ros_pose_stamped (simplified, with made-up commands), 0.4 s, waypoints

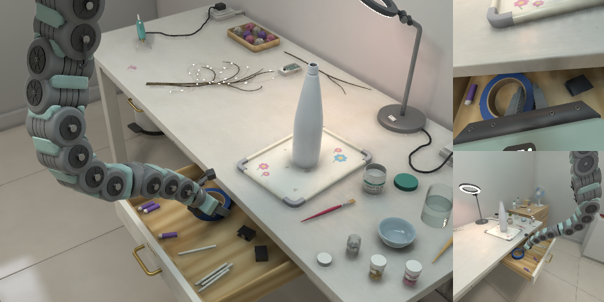R 434 3 22, 63 11 -77, 18 -98 0, 23. Base. Camera -187 -1021 1137, 43 68 -60, 84 -54 -2
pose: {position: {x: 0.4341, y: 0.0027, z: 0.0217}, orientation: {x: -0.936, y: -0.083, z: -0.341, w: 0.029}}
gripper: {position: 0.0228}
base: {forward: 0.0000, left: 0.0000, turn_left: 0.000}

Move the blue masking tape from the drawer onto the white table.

pose: {position: {x: 0.4078, y: 0.0029, z: 0.0460}, orientation: {x: -0.936, y: -0.084, z: -0.341, w: 0.029}}
gripper: {position: 0.0001}
